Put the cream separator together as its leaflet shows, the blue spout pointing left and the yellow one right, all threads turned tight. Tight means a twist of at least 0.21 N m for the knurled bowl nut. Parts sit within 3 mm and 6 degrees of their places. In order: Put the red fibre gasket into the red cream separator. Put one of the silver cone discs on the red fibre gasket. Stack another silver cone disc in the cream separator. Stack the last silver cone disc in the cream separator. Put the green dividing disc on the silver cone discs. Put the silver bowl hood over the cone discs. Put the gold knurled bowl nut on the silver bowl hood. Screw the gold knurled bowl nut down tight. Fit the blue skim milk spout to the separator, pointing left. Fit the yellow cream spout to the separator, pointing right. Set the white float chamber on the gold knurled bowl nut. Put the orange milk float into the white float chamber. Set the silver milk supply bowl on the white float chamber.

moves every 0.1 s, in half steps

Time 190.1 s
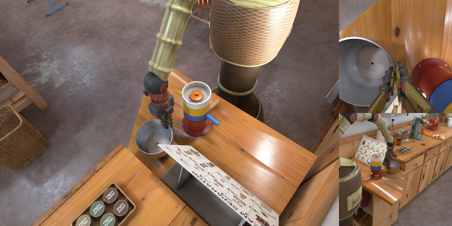C556 R476702373501600501567499574002e525556426

R506382502
R512380504
R516382506
R520386510
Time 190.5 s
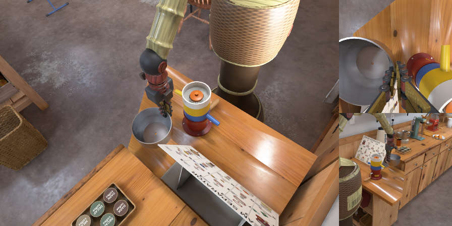C556 R478679374500600500567500574002e530538432

R526386512498500502500
R532390518
R542392523
R550398527498500502500
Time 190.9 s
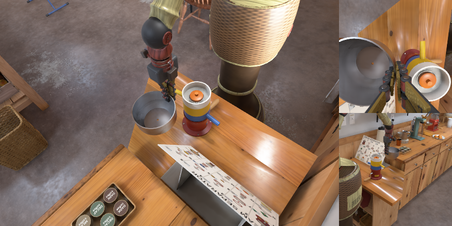C556 R485657378500600500567500574002e538521439

R558406531
R569416537498500502500
R577430543498500502500
R585444549496500502500
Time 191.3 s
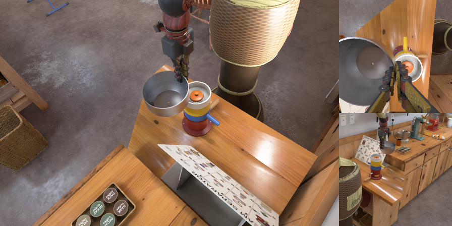C556 R498641386498600498567502574002e551506450

R591462553
R593480555498498502500
R585500549498500502500
R571518539498500502500
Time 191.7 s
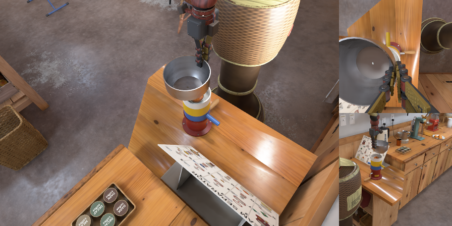C556 R517637397497600497567505574002e563497461

R546528527
R522532514
R504522504
hold
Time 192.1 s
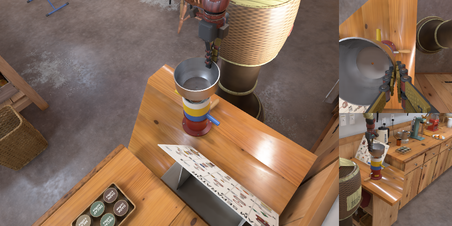C556 R523644400497600497567504575002e564498460

hold
hold
hold
R500494502496500502500
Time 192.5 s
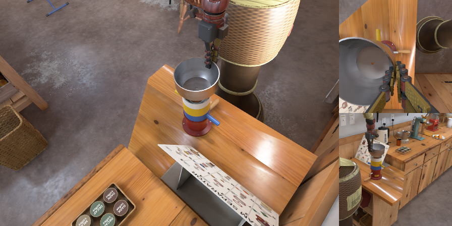C556 R523644400497600497567504574002e564498460

R500496500
R500500500
R500502498
R500504500
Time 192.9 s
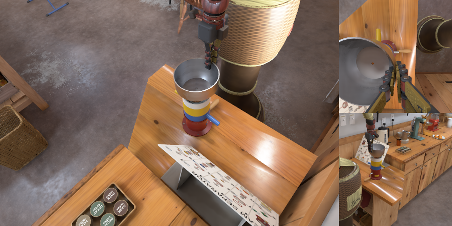C556 R523645400497600496567505574002e564498460

R500504502
R500504502
R500502502
R500504502
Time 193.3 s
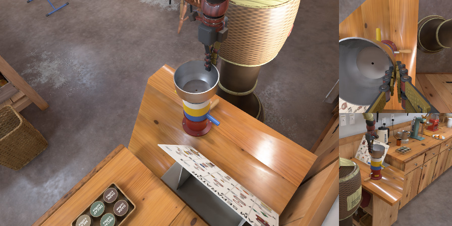C556 R523647400497600496567505574002e563499459

R500504502
R500504502
R500504502
R502504502
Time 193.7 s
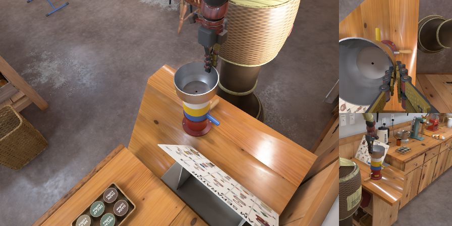C556 R522649400497600496567505574002e563500458

R502504502
hold
R500494502
hold
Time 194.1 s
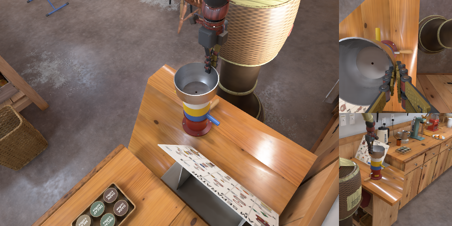C556 R523650400496600496567506574002e563500458

hold
R502496502498500502500
hold
hold
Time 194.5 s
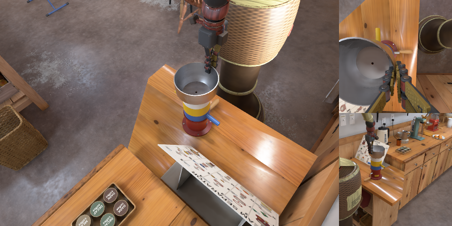C556 R523650399496600496567506574002e563500458

R500498502500500500520
hold
hold
hold
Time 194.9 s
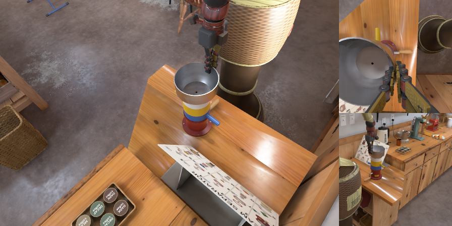C556 R523650399496600496567505574005e562500457

R500498504
hold
hold
R502496502
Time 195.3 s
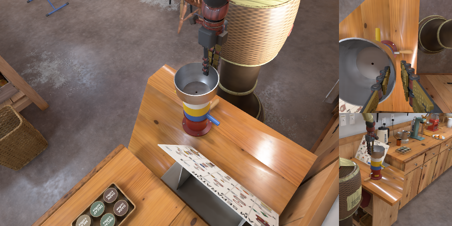C556 R522650400496600496567506574026e562500457

hold
R502480502
R500458502
R502432506
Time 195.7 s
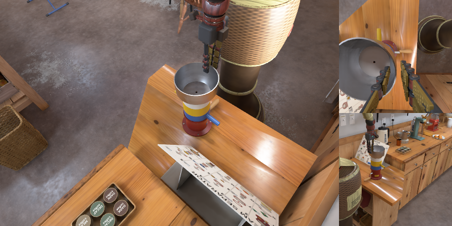C556 R523645399496600496567506574026e564498460

R508416514502500498500
R518412526
R527418540504500496500
R531432546506500494500
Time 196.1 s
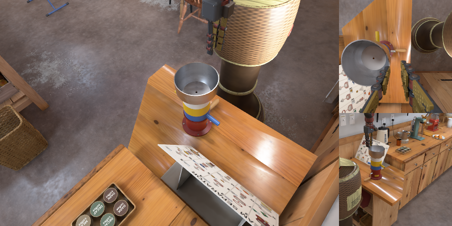C556 R527628406498600497567504575026e572491471

R529442542
R522460534504500496500
R516472526504500496500
R508484514
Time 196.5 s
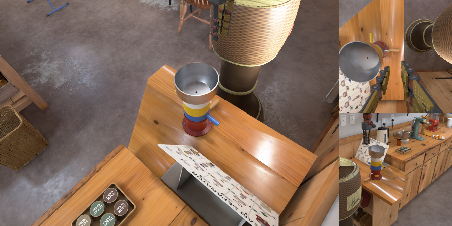C556 R531620412500600499567501574026e577487479

hold
hold
hold
hold
hold
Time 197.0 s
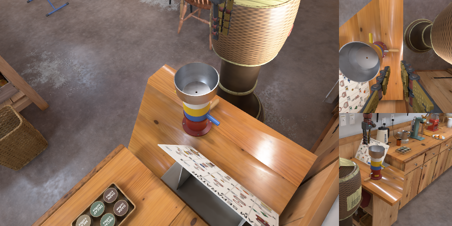C556 R531620412500600500567500575026e577486480

R500496506
hold
hold
hold
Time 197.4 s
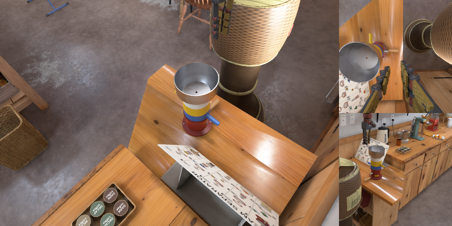C556 R531620412500600500567500575026e577486480

hold
hold
hold
hold
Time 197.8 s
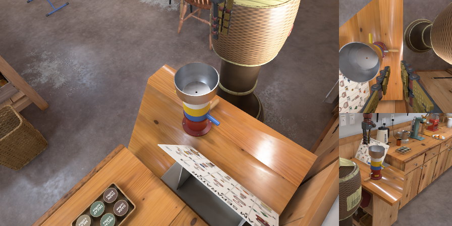C556 R531620412500600500567500575026e577486480

hold
hold
hold
hold
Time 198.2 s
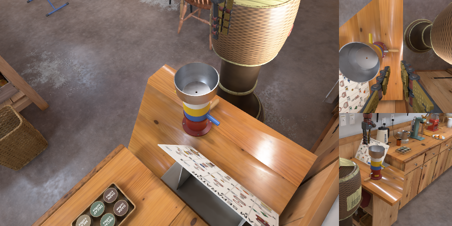C556 R531620412500600500567500575026e577486480

done
